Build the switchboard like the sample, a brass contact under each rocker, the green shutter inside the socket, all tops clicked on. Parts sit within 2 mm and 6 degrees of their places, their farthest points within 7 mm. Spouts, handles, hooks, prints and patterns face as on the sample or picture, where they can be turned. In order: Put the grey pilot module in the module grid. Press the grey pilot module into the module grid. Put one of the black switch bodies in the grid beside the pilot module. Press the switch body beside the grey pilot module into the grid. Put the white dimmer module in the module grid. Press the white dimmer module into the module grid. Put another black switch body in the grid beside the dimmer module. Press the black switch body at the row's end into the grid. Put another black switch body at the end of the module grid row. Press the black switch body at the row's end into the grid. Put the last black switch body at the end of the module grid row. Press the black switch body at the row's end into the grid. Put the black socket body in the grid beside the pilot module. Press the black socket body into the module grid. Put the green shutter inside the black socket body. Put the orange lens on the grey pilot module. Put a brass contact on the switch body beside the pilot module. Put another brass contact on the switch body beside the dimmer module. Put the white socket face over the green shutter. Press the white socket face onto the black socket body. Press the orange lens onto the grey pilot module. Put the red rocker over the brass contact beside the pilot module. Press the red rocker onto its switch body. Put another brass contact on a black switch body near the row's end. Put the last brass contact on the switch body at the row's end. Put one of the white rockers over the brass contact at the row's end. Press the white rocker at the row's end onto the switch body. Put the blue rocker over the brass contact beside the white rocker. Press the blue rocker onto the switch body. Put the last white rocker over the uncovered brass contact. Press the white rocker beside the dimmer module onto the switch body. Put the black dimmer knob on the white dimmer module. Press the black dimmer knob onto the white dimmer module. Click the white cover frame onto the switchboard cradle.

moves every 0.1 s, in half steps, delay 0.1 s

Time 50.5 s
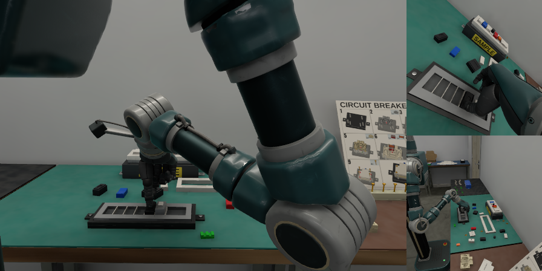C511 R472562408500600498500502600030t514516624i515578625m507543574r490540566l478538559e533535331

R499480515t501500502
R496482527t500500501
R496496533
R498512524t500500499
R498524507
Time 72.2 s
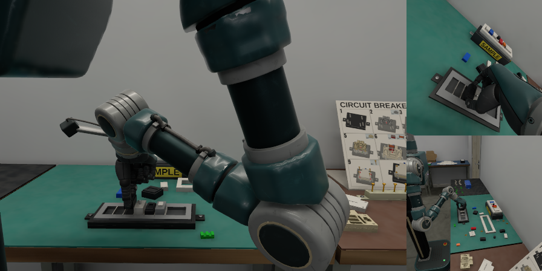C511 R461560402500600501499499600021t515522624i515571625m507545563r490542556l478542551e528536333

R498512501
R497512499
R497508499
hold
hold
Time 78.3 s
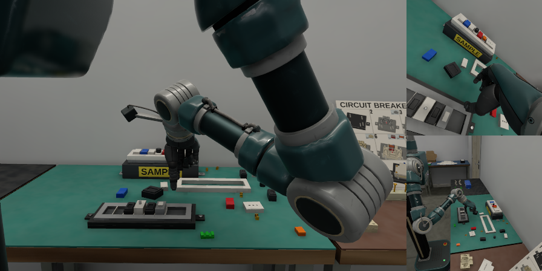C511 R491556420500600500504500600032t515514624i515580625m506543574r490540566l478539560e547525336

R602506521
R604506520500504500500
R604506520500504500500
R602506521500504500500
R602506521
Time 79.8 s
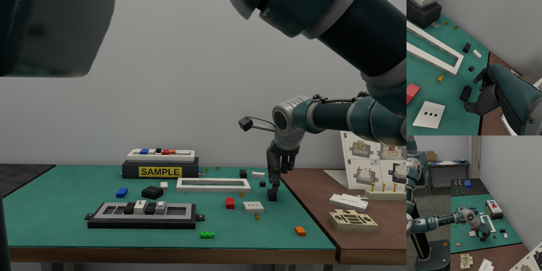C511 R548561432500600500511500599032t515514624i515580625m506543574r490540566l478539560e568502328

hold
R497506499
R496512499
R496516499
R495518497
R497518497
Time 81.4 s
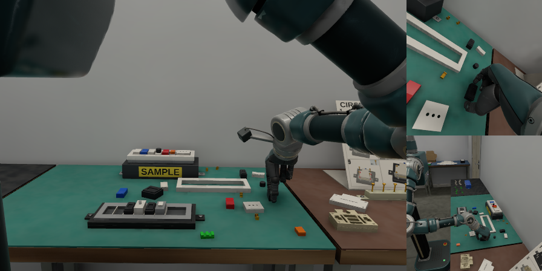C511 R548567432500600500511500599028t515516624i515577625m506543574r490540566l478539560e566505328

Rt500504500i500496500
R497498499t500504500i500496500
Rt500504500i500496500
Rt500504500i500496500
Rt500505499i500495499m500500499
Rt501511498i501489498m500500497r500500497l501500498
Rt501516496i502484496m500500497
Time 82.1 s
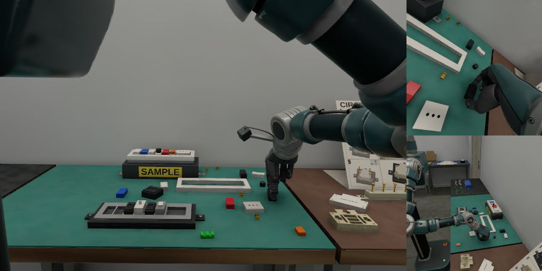C511 R548567432500600500511500599021t515522624i515572625m506543573r490540565l479539559e566505328

Rm500500497r500500497l501501497
Rt501517496i502483496m500500497r500500497
Rm500500497l501500498
Rm500500497r500500497l500500498
hold
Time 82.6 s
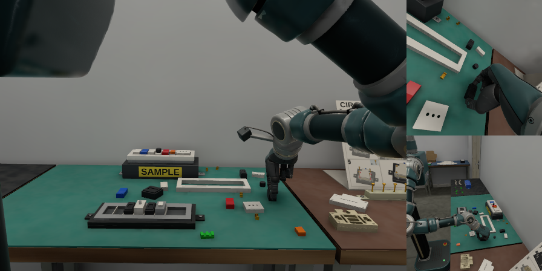C511 R548567432500600500511500599020t515522624i515572625m506543567r490540560l479540555e566505328

Rm500500497r500501497l500500498
hold
Rm500500497r500501498l500501498
hold
Rm500501498r500501498
Rl500501499
hold
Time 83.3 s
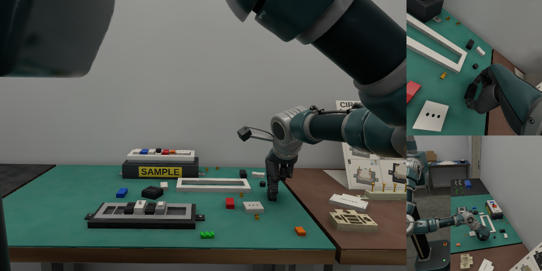C511 R548567432500600500511500599020t515522624i515572625m506544563r490542556l478541551e566505328

Rm500501500r499502499l500501499
R495492497
R488482496
R473476490499498498500
R452476482
R430478475498498501500
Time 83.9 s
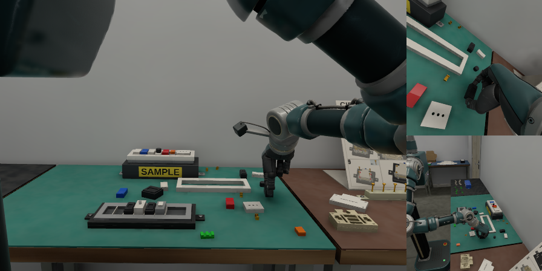C511 R542563431501600500510500599021t515522624i515572625m506545563r489543556l478542551e566505328

R411480468499496503500
R400482466500496500500
R396484465
R394484466500498500500
R393486464500496500500
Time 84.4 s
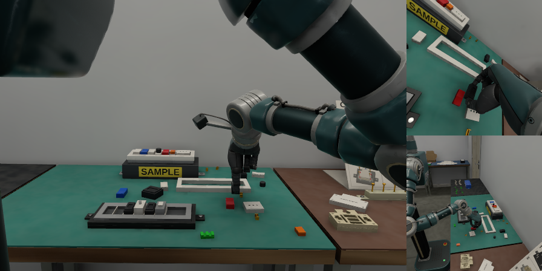C511 R516558422500600500508500600021t515522624i515572625m506545563r489543556l478542551e559514328

R395486463500496500500
R396486465500496500500e455542517
R396486465500496500500
R394486466500496500500
R393488464
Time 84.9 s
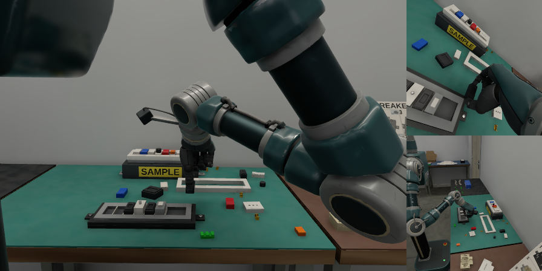C511 R488555413500600500505500600021t515522624i515572625m506545563r489543556l478542551e545527332

R395488463500496500500
R397492465
R403500467499496503500e430532517
R415510472e442524509
R434522478500496500500e458516499
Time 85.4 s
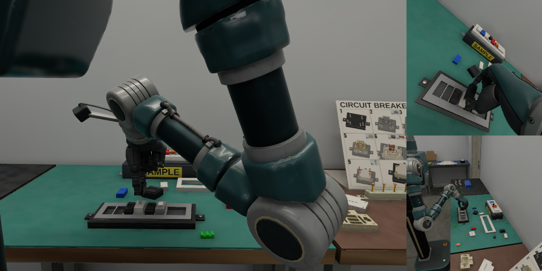C511 R462555405500600500502500600021t515522624i515572625m506545563r489543556l478542551e525537336

R454526482
R473524488500498500500
R485514494
R495506497
hold
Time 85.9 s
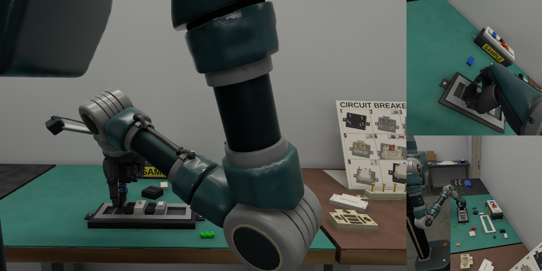C511 R455559402500600500500500600021t515522624i515572625m506545563r489543556l478542551e521539335

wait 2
R497500499
hold
Re507484496
Re508474491
R499502496e509468489
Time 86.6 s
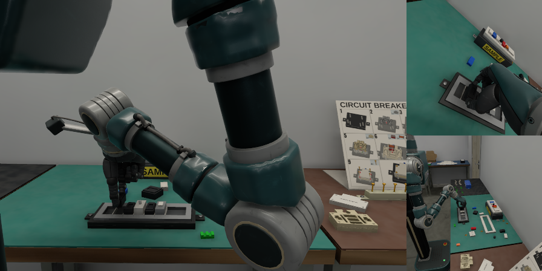C511 R455559403500600500500500600021t515522624i515572625m506545563r489543556l478542551e522536334

R499504496e508466487
Re508462487
Re506460487
Re505458490
Re505458490
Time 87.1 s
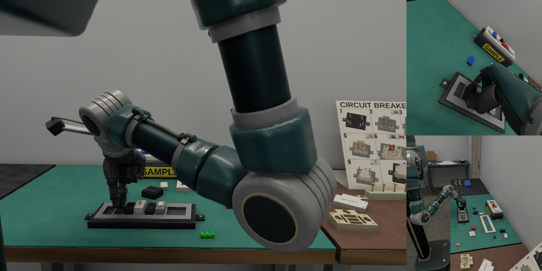C511 R455560402500600500500500600021t515522624i515572625m506545563r489543556l478542551e523526331

Re503458491
Re503462491
R497498499e502466493
Re501472496
R497498499e501478496
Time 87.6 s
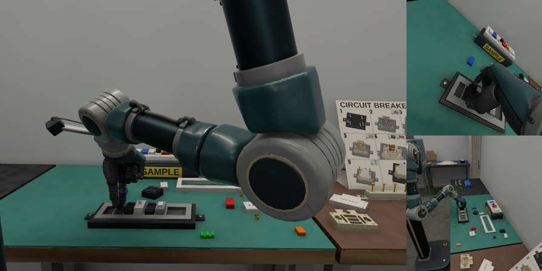C511 R455560402500600500500500600021t515522624i515572625m506545563r489543556l478542551e523516329

Re501484497
hold
hold
hold
R499504498502500499500
R501510497
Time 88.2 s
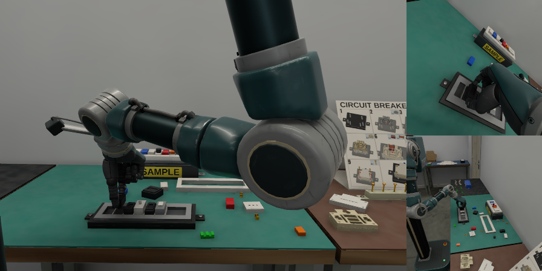C511 R455560402500600500500500600021t515522624i515572625m506545563r489543556l478542551e523514329

R501512497
R500510500
hold
R497500499
hold
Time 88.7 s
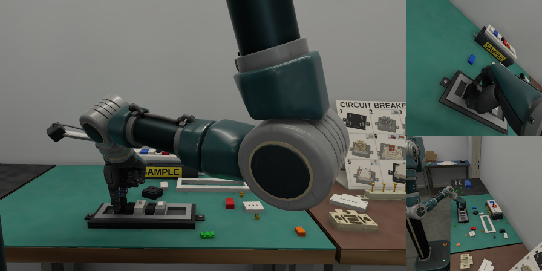C511 R455562403500600501500499600021t515522624i515572625m506545563r489543556l478542551e523514328

hold
R497500497501500502500
R495500497
R497502499
R497502499
R497506499
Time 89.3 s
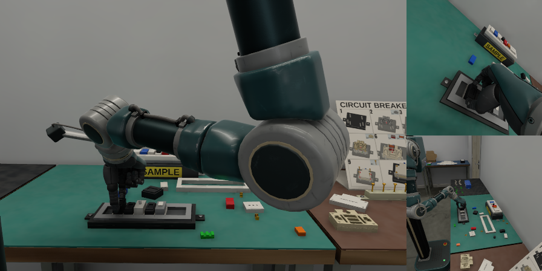C511 R455563402499600501500499600021t515522624i515572625m506545563r489543556l478542551e523514328

R497508499
R497508499
R499508498
R499508498
hold
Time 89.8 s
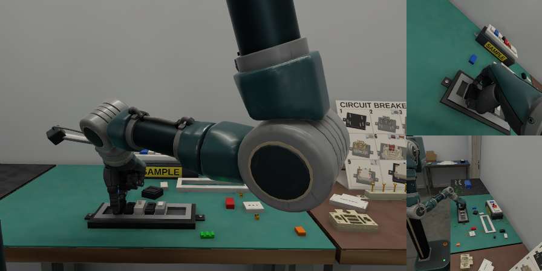C511 R455564402499600501500499600021t514522624i515571625m506545563r489543556l478542551e523514328

hold
R497500499t501508499i501491499
R499496498t499500500i500499500
R499496498503500501500t500499500i500501500
R499494498t500499500i500501500
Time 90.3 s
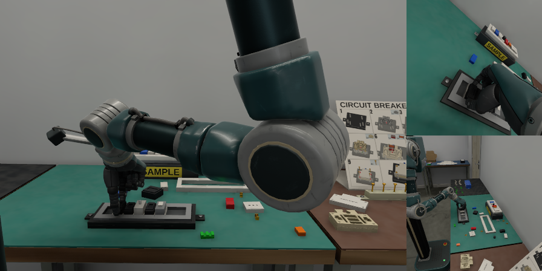C511 R455564402499600501500499600023t514520624i515573625m506545563r489543556l478542551e523514328

R497488499t500499500i500502500
R497482499t500498500i500502500
R497476499t500496500i500503500
R499474503i500503500m500499505r500499502l500500502
R500482519497500499500m500498507r500498506l501498505
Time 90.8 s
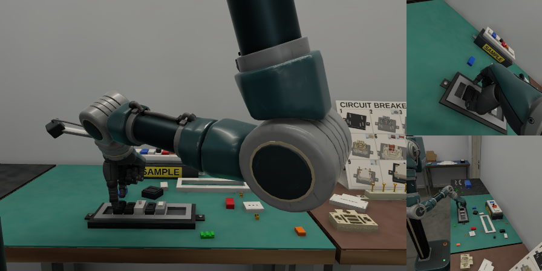C511 R455559403498600502500498600029t514517624i515577625m506545564r490543556l478542551e524514328

R498494532t501499500m500498508r500499504l500499503
R496502527499500498500t501499500i500501500m500500506r501497504l501498505
R497506509499500498500r501498504
R499516498m500501502
R499524496r500500502l500500502
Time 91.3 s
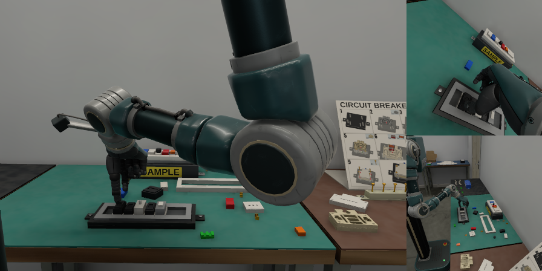C511 R455560408500600500500500600030t515516624i515578625m506544573r491539564l479539558e522515332

R499530496m500500501r499500502e503498501
R497528499
R501516496r500501501
R501502496
R499488504t502499501
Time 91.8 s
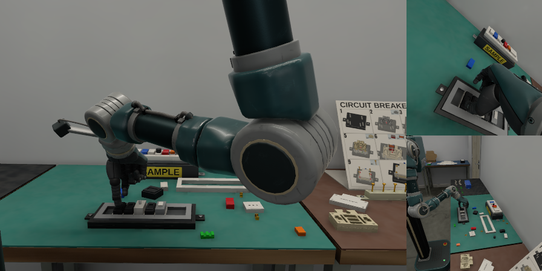C511 R455562408499600499500501600029t514516624i515578625m506544574r490540566l478539559e522514333

R499480515
R499482528
R498496532t499500500
R497512522
R498524507
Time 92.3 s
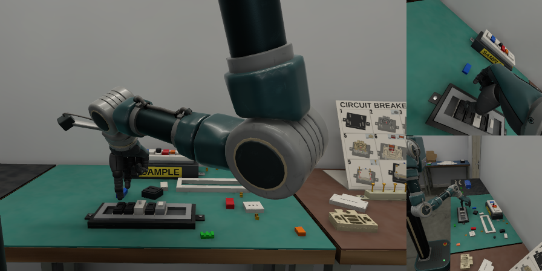C511 R455560414500600500500500600030t515515625i515578625m506544574r490540566l478539559e520515337

R497530499
R499532496
R501534496
Rt503502500
hold
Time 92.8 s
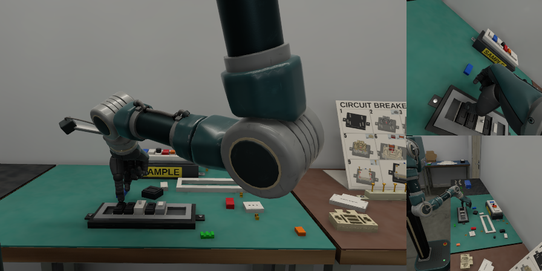C511 R454562415498600499500501600032t512514624i515578625m506544574r490540566l478539559e519515337

Rt504502501
R504528492503500497500
R504516492t505503502
R503504495t505503502
R501490496e509498497
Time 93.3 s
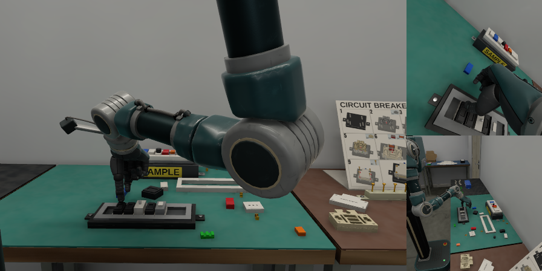C511 R455562414499600498500502600030t515516625i515578625m506544574r490540566l478539559e520515337

R501480497t503500501i500502500
R511472507t500498500
R523474518t498497499
R539478529
R556484540t498499499
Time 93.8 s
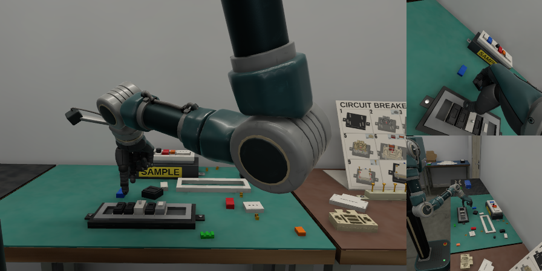C511 R460556418500600500500500600032t516514625i515580625m506544574r490540566l478539559e524513339

R570492552
R579500560
R582504563500502500500e547470526
R582506563
R584506562
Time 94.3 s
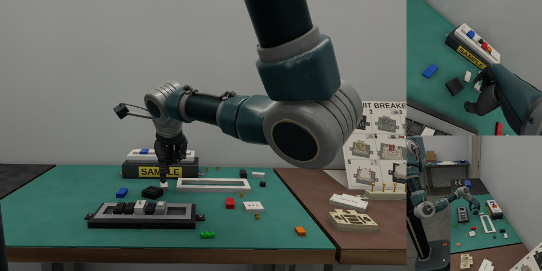C511 R481556434500600500500500600033t515514624i515580625m506544574r490540566l478539559e536506346

R584504561
R584504561
R582504563
R582504563502502499500
R584504562
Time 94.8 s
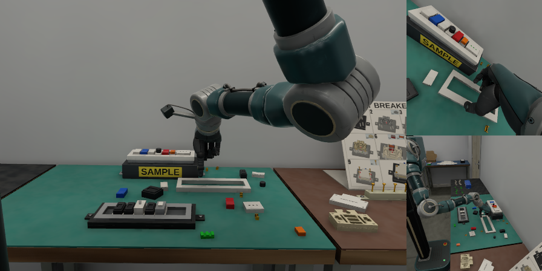C511 R505557451499600500501500600033t515514624i515580625m506544574r490540566l478539559e543499353

R582504563
R582504561
R579504560
R575504555
R561504545
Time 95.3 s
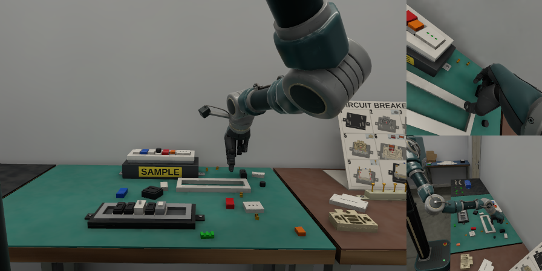C511 R527559468499600500501500600033t515514624i515580625m506544574r490540566l478539559e543492364

R547506535
R531508523501502497500
R516510511
R505506503
hold
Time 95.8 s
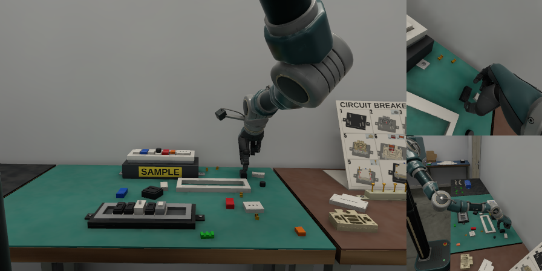C511 R535561474500600500502500600033t515514624i515580625m506544574r490540566l478539559e541490370

hold
hold
R496504495
R494512494
R494518494500502500500
R494520496
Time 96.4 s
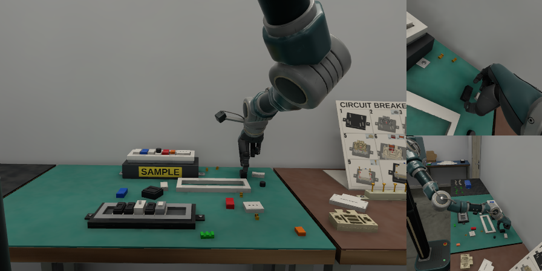C511 R535564474500600500503500600033t515514624i515580625m506544574r490540566l478539559e540491370

R497518497
R499516496500500500500
R497514497
R497512497
hold
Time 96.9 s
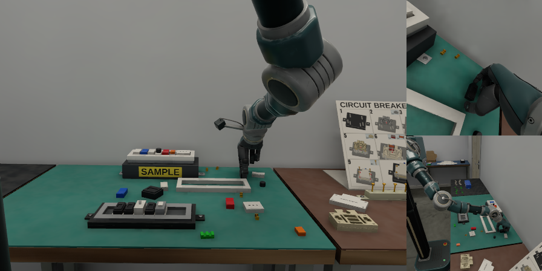C511 R534569474500600500503500600033t515514624i515580625m506544574r490540566l478539559e537492371

hold
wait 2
R499494498
R499488498t500503500i501497500
Rt500505500i500495500
Ri500495500
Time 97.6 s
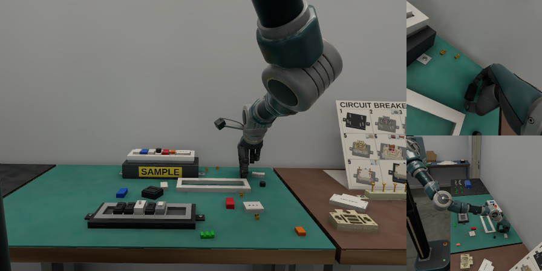C511 R535568474500600500503500600029t515516624i515577625m506544574r490540566l478539559e538492371

Rt500504500i500495500
Rt500504500i500495500
Ri500495500
Rt499500500i500498500
Rt500505499i501494499m500500499
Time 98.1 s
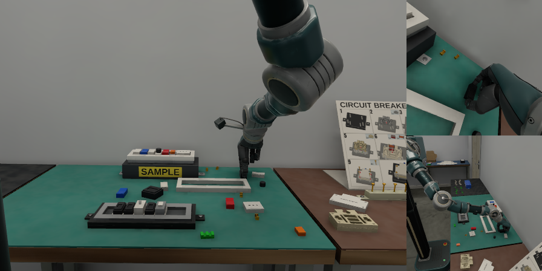C511 R535568474500600500503500600023t515520624i515572626m506544574r490540566l478539559e538492371

Rt501512498i501488498m500500497r500500497l501500497
Rt502517496i502484496
Rm500500497r500500497
Rt501518497i502483496m500500497r500500497l501501498
Rm500500497l501501498
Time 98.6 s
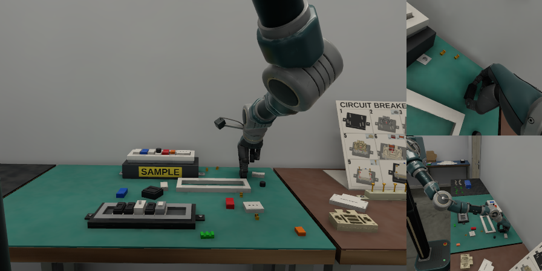C511 R535568474500600500503500600020t515521624i516571625m506544570r490540562l479540556e538492371

Rm500500497r500500497l500500498
Rm500500497r500500497l500500498
R497496497
R494486494m500500497r500501498l500501498
R487476487
